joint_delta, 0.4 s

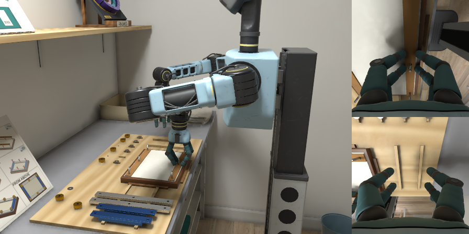R joints 72 68 -81 116 -99 86 -42, 422 -275 941, 0 0 -100, 0 -100 0, 64, tips 19 -40 131, 19 40 131, -19 40 131, -19 -40 131. L joints 79 14 -106 115 -108 78 -76, 290 -17 872, 0 0 -100, -100 1 0, 17, tips 19 17 131, 19 -16 131, -19 -16 131, -19 16 131. Torso joints 735. Base. Camera 56 1143 1403, 20 -94 -29, -98 -21 0

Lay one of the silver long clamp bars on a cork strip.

R500500500500500500501501t500501500i500500500m500501500r500499500 L538536544544550533514494t500498500i500503499m500503499r500497499 B500500500
